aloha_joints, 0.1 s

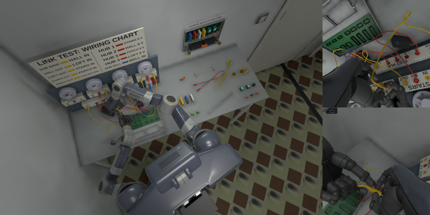R joints -5 82 -60 31 85 -84 -47, 594 50 236, -15 -15 -98, 14 98 -17, 0, tips 18 35 106, 19 55 108, 7 45 63, -10 43 56, -22 42 51. L joints 37 40 -80 109 6 -65 -121, 564 53 245, 99 -14 5, -1 27 96, 16, tips 15 -25 124, 15 -69 126, 6 -43 74, -10 -40 66, -21 -39 60. Torso joints 691. Base. Camera 38 51 1474, 31 -18 -93, -57 -82 -3
[0.642, 0.702, -1.405, 1.906, 0.107, -1.141, -2.105, 0.17, 0.015, -0.025, 0.124, 0.015, -0.069, 0.126, 0.006, -0.043, 0.074, -0.010, -0.040, 0.066, -0.021, -0.039, 0.060, -0.085, 1.428, -1.046, 0.537, 1.478, -1.471, -0.827, 0.00, 0.018, 0.035, 0.106, 0.019, 0.055, 0.108, 0.007, 0.045, 0.063, -0.010, 0.043, 0.056, -0.022, 0.042, 0.051, 0.691, 0.000, 0.000, 0.000]

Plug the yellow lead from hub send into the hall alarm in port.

[0.642, 0.702, -1.405, 1.906, 0.107, -1.141, -2.105, 0.16, 0.015, -0.025, 0.124, 0.015, -0.069, 0.126, 0.006, -0.043, 0.073, -0.010, -0.040, 0.066, -0.021, -0.039, 0.060, -0.085, 1.429, -1.046, 0.537, 1.478, -1.471, -0.827, 0.00, 0.018, 0.045, 0.102, 0.022, 0.041, 0.097, 0.007, 0.045, 0.063, -0.011, 0.043, 0.055, -0.021, 0.041, 0.052, 0.691, 0.000, 0.000, 0.000]
